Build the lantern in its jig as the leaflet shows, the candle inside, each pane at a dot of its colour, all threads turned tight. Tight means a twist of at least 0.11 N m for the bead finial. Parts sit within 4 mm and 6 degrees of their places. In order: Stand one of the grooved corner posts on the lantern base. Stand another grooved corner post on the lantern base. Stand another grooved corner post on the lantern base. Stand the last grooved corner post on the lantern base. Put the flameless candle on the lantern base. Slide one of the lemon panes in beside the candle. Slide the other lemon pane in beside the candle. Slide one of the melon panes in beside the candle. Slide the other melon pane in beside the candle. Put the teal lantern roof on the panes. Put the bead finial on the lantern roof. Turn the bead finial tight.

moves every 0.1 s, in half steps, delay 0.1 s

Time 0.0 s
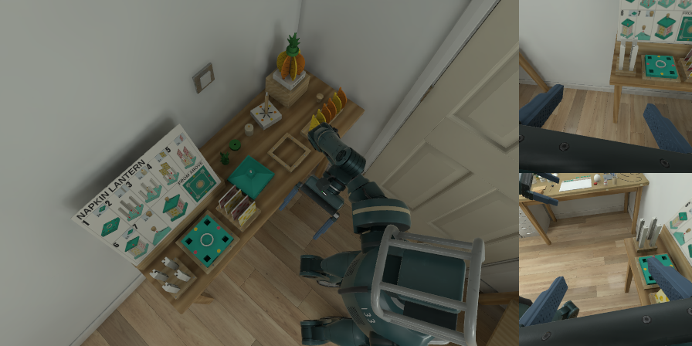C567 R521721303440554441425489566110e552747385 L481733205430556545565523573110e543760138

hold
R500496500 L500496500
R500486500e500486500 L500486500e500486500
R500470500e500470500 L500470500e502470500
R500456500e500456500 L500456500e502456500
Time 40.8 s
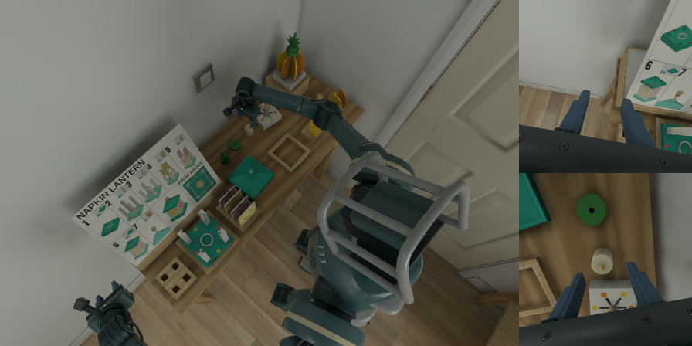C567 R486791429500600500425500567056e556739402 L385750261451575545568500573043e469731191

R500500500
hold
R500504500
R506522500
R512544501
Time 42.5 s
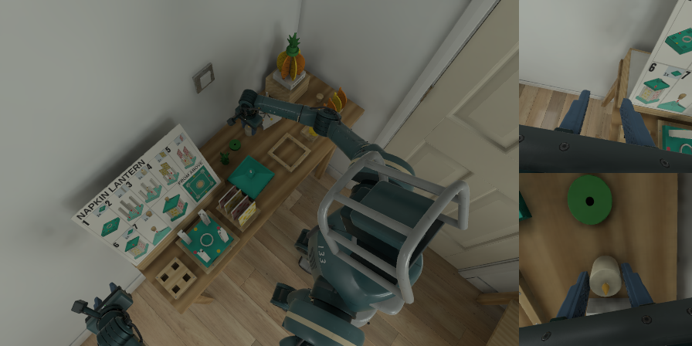C567 R488808429500600500425500566038e557746399 L384750260450574544567500574043e469731191

R500500500500500500490
R500500500500500500490
R500496500500500500490
R500476500
R500454494
R498438468
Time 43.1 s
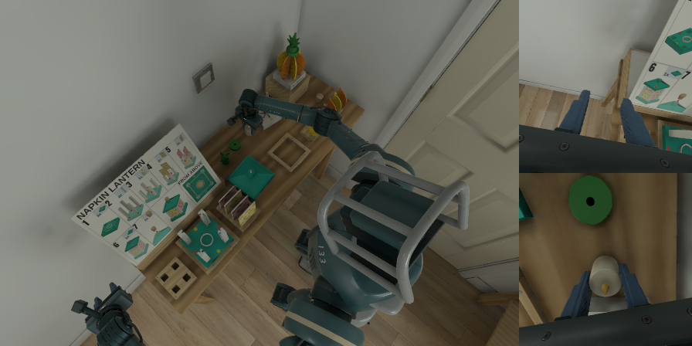C567 R488806429500600500425500566036e557745399 L384750260450574544567500574043e469731191

R495434438
R494432420
R494434414
R492436410
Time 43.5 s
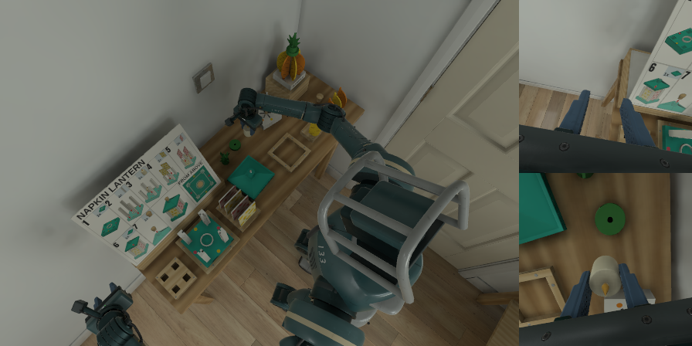C567 R487793418500600501425500567036e560743402 L384750260450574545567500574043e469731191

R493436408
R493436408e480476505
R493436408e479454513
R492436410e475442515
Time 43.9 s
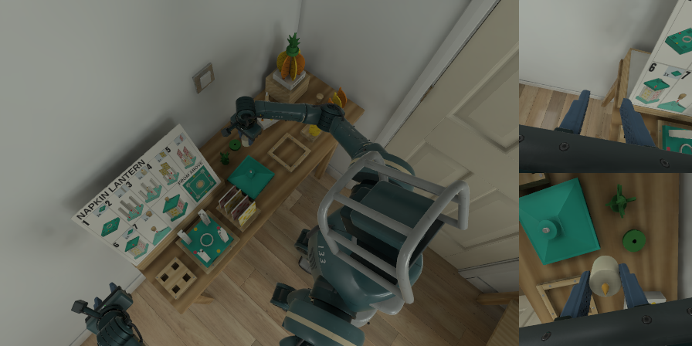C567 R485779399500600501425499567036e558741402 L384750260450574544567500574043e469731191

R491436407e469440510
R489442403e460440504
R485450401e452438496
R477466397498500498500e441438485
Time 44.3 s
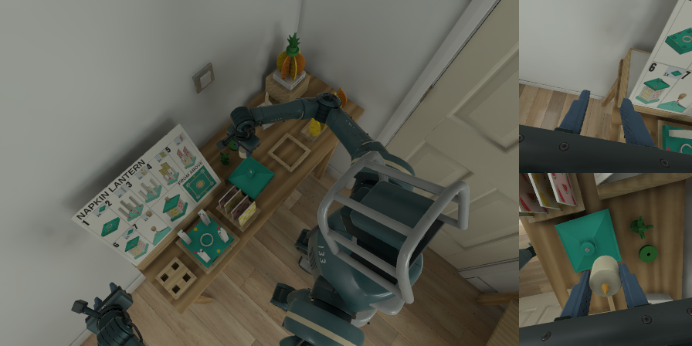C567 R483766381500600501426499567036e552729404 L384750260450574544567500574043e469731191

R471482396e437456475
R463494398e430482460
R455498400e428498450
R449500401e425500440
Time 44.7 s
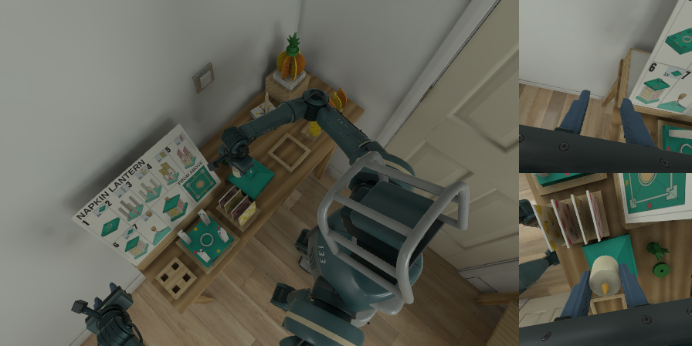C567 R477762359500600500426500567036e539720399 L384750260450574544567500574043e469731191

R445500403e425498432
R441498405e428492426
R441498405
R441500405
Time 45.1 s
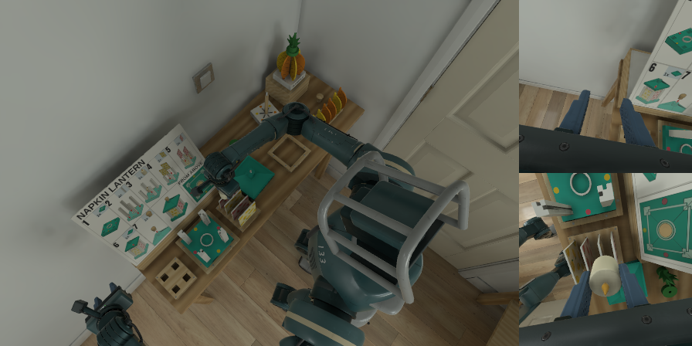C567 R466762339501600500426500567036e523720385 L384750260450574544567501574043e469731191

R441500407
R441500407
R444504411
R457530432
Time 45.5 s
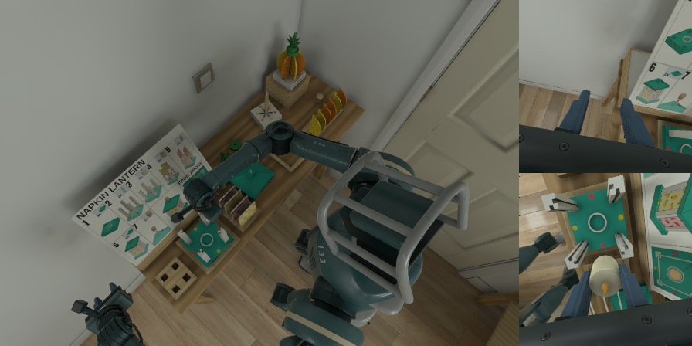C567 R454762320501600500426500567036e511717366 L384750260450574544567500574043e469731191

R474558461
R487580485
R494586498
R500576500
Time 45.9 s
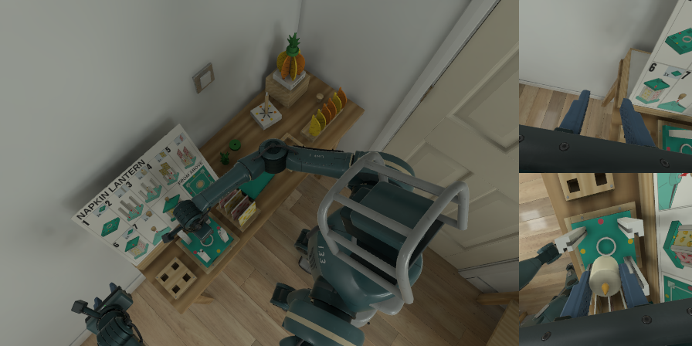C567 R447772310500600500426500567036e507720354 L384750260450574544567500574043e469731191

R500556500
R500530500
hold
hold
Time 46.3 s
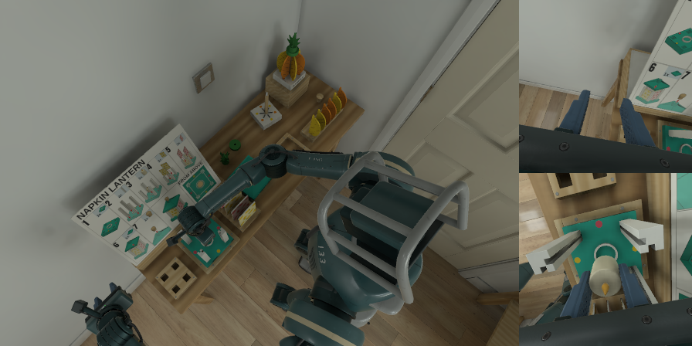C567 R447784310500600500426500567036e508726353 L384750260450574544567500574043e469731191

hold
R500518502
R502540504
R502554504
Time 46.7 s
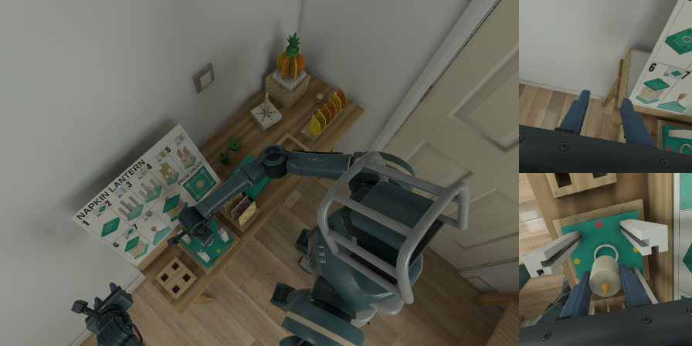C567 R447787310500600500426500567036e508727353 L384750260450574545567500574043e469731191

R502554504
R500546502
R500536500
R498526500
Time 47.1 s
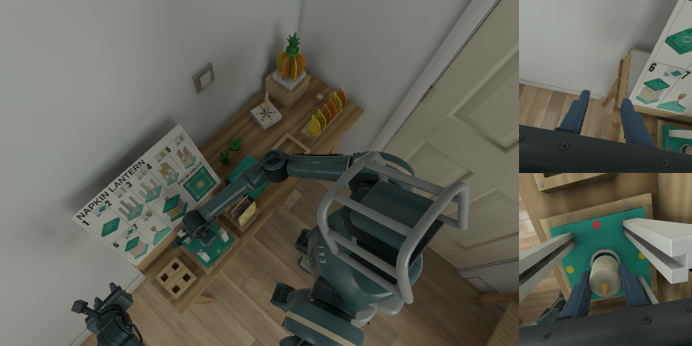C567 R448797310500600500425500567036e509732352 L384750260450574544567500574043e469731191

R500518500
R500510500
hold
hold
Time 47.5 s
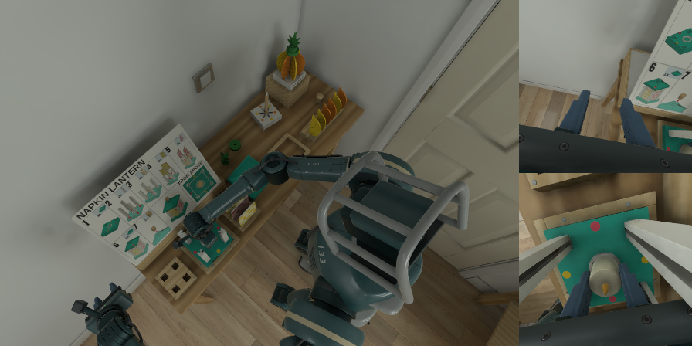C567 R448800310500600500425500567036e510734351 L384750260450574544567500574043e469731191

R500498500498500500500
hold
hold
R500500500500500500514
hold
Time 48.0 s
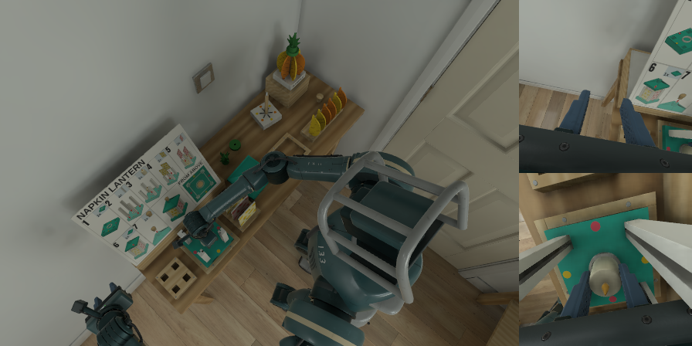C567 R448800310500600500425500567036e510734351 L384750260450574545567500574043e469731191

hold
hold
R500496500 L504500502500500500482
R500476500 L521502515498508500500
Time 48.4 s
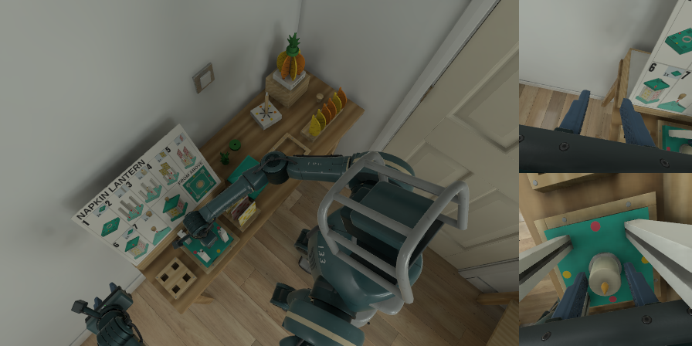C567 R448800310500600500425500567050e510734351 L384750260450574545567500574043e469731191

R500452502 L541502530498518500500
R502430502 L564500545498528500500
R502418500 L579498556498534500500
R502410498e492464508 L589500563496538500500
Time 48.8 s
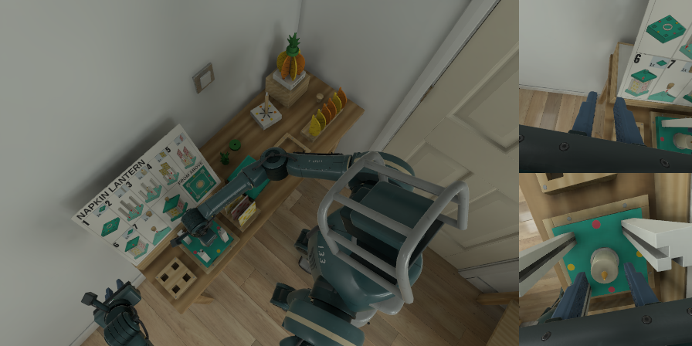C567 R448792311500600500425500567050e509730353 L392750266455575549575501566025e470731190

R502410502500502500500 L593502565496540500500
R507412516500508506500 L593502565498542500500
R514416531497516512500 L593500565498540498500
R522422543495524518500 L591500565498540498500
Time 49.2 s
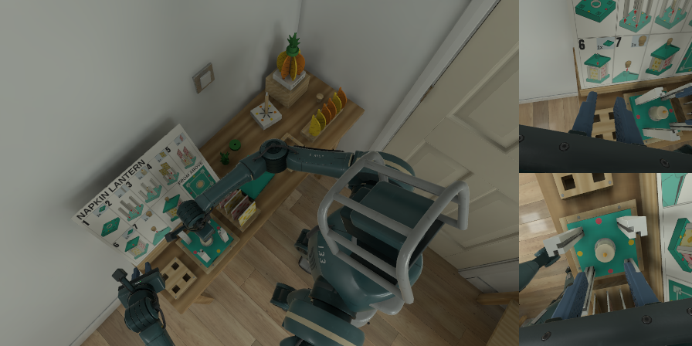C567 R448773311498600499427499568050e509722357 L411750279470576558590503543025e470732190

R523430551493528520500 L591500563498540500500
R527440557491530520500 L591502561496540500500
R529452562491530520500 L591502561496540500500
R533468570493530522500 L591510561498540498500
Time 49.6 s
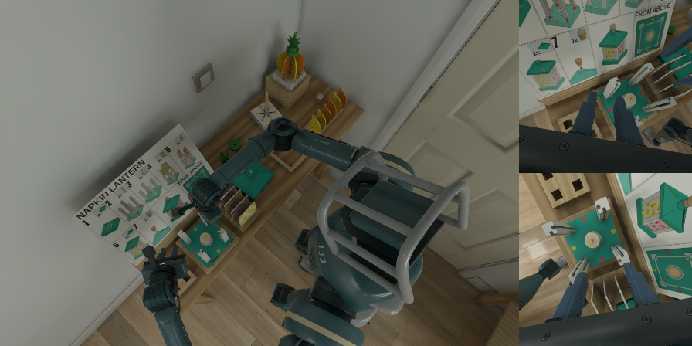C567 R453758321484599497442493581050e515718374 L429751292488578562599503515025e468734195

R536482576493530522500 L589520559498540498500
R538492578493530520500 L583528556498540500500
R538496580493530520500 L583536554498540500500
R540498582493530522500 L584542552498540500500
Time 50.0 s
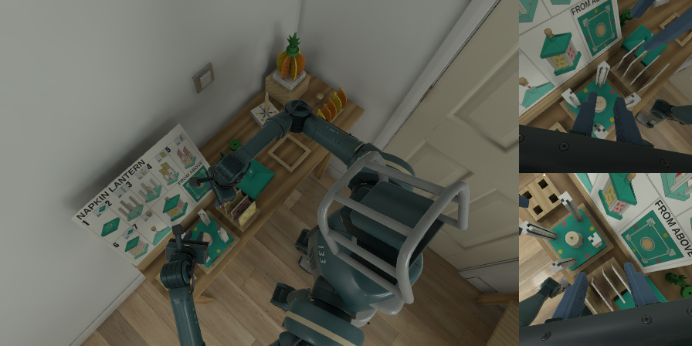C567 R460753337467594497462490592050e529719391 L448754305506579561599503486025e464739204

R540498582493530522500 L582544552498538498500
R540498584493530522500 L581544554498538498500
R540498584493530522500 L582544552496540500500
R542498584493530522500 L580544550498538500500
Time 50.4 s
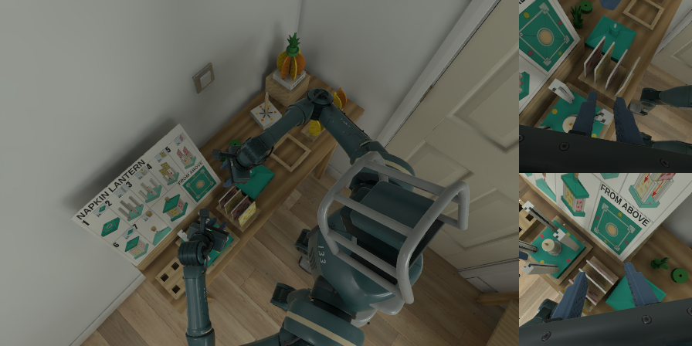C567 R469752354452588501485490598050e547723403 L465763316524580555591501459025e463744215

R542498584493530520500 L576540548498536500500
R540498582493530520500 L562534539498530500500
R536498576493528520500 L543522528498522500500
R531498562495522516500 L523512513
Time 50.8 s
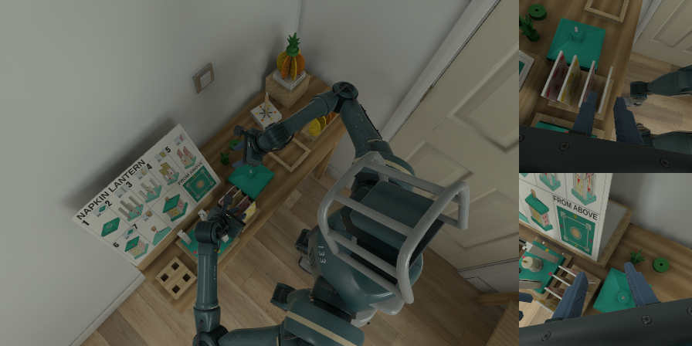C567 R477752372440580509508495600050e569724410 L481772326537581546578500437025e464749228

R522498545497516512500 L508504504500504500500
R511500523498508506500
R504500508
hold
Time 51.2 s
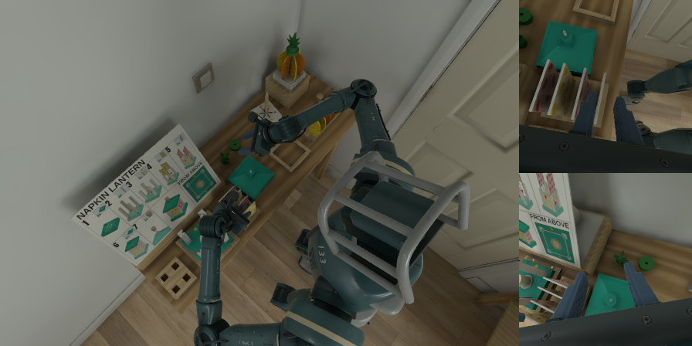C567 R482751381435574514520499598050e581723412 L483774328539581543574500433025e464750231

hold
L506518506
L511536515
L515550517
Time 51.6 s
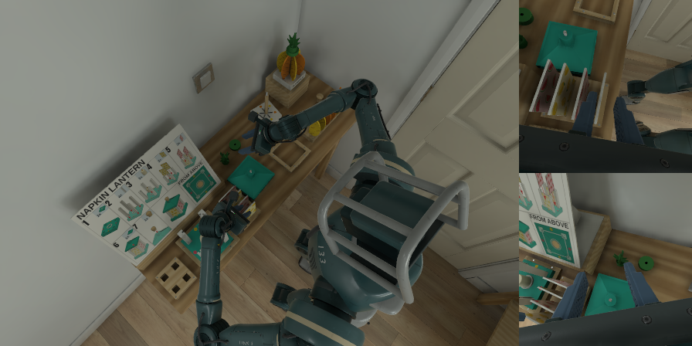C567 R482751382435575514520499598050e582723412 L484775328539581543574500433025e464750231

L511552515
L508550508
L504540506
L502524502
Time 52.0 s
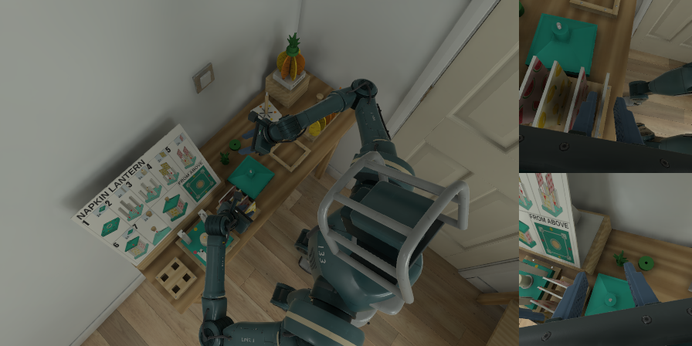C567 R482751382435575514520499598050e582723412 L486785331539581543574500433025e467754233

hold
hold
L500500500500500500476
hold
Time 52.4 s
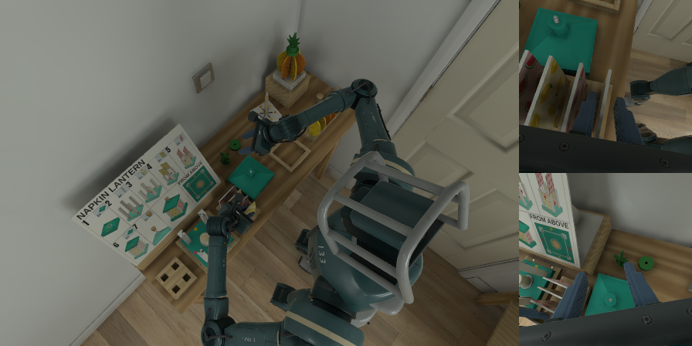C567 R482751382435575514520499598050e582723412 L486788331539581543574500433025e468756233

hold
hold
L500496500
L500476500
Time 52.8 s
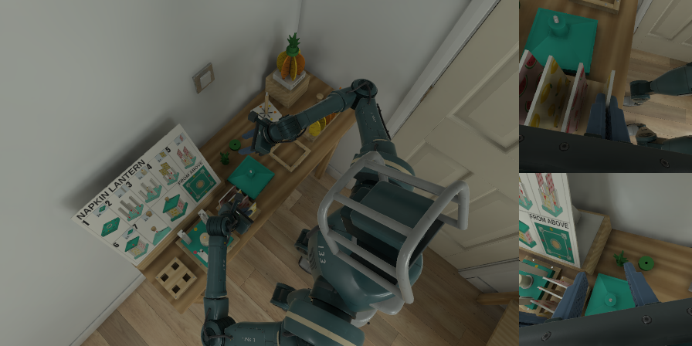C567 R482751382435575514520499598050e582723412 L486788331539581543574500433004e468756233

L500454500
L496430496
L491414490
L485402485498502502500
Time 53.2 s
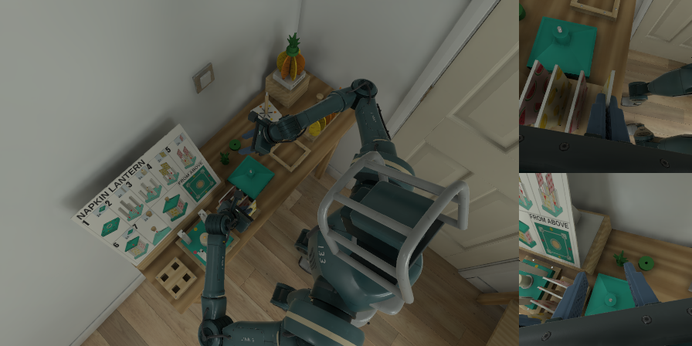C567 R482751382435575514520499598050e582723412 L486780331539581543574500433003e466752234

L485398483
L483394483498502502500
L479396479498500502500
L466414466498500502500e482458493
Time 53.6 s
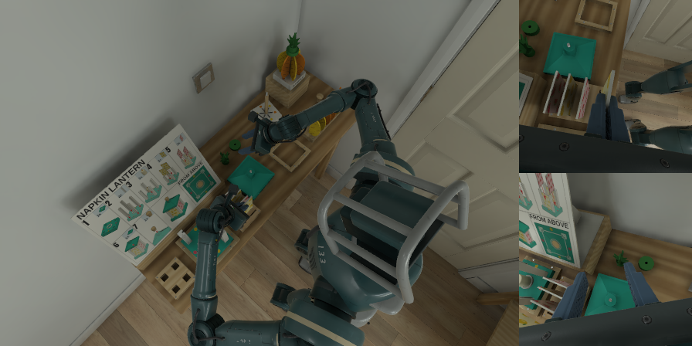C567 R482751382435575514520499598050e582723412 L483758328539582542574500432003e460742235

L450436449498500502500
L435464435498500502500
L427488428498500502500
L424500426498502502500
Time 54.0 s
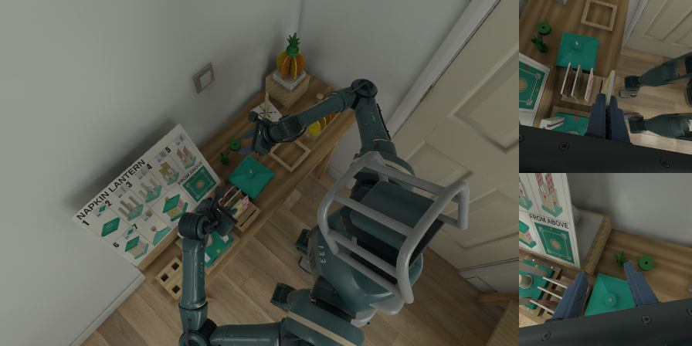C567 R482751382435575514520499598050e582723412 L473744318537583541574500433003e457735229

L429504430498502502500
L447514447498500502500
L468522468
L485518487
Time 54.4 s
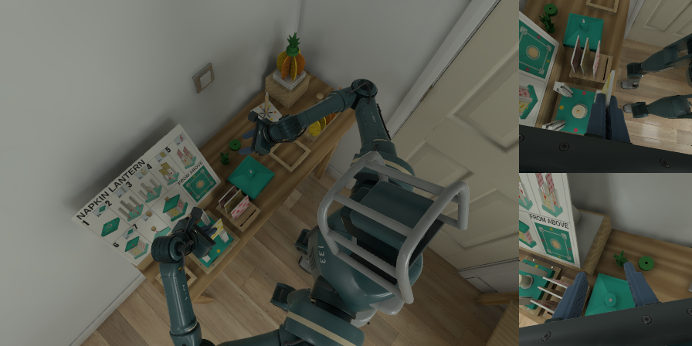C567 R482751381435575514520499598050e582723412 L460745304537584540573500432003e458734218

hold
L500500500
hold
hold
hold
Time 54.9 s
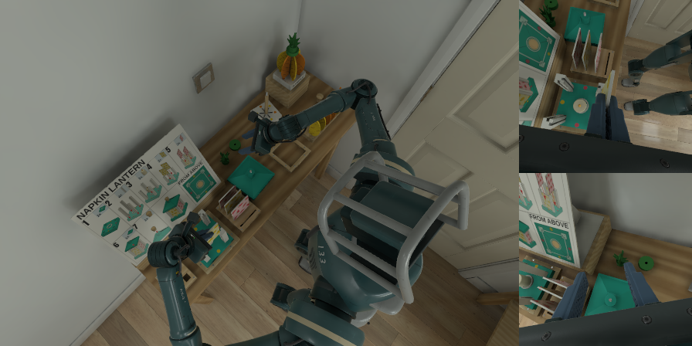C567 R482751382435575514520499598050e582723412 L458747303537584540574500432003e459734216

L500510502
L500518502
L502516504
L504506504
L502504500502500498500
